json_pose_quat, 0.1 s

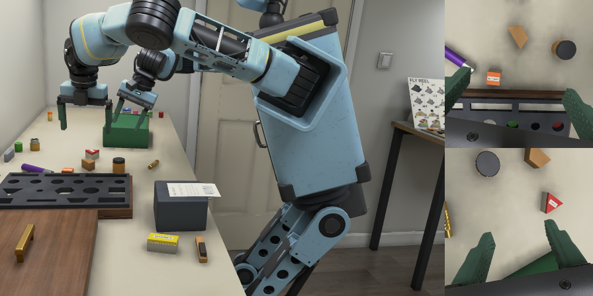R 496 -22 131, 34 3 -94, 94 6 34, 60. L 572 117 144, 2 -15 -99, -100 -6 -1, 110. Base. Camera 186 1183 434, 1 -96 -28, -100 -3 9
{"right": {"position": [0.496, -0.022, 0.131], "rotation": [0.116, 0.674, 0.719, 0.128], "gripper": 0.060}, "left": {"position": [0.572, 0.117, 0.144], "rotation": [0.048, 0.725, -0.684, 0.057], "gripper": 0.110}, "base": [0.000, 0.000, 0.000]}

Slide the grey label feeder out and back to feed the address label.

{"right": {"position": [0.497, -0.022, 0.131]}, "left": {"position": [0.568, 0.122, 0.144], "rotation": [0.048, 0.747, -0.662, 0.047], "gripper": 0.105}}
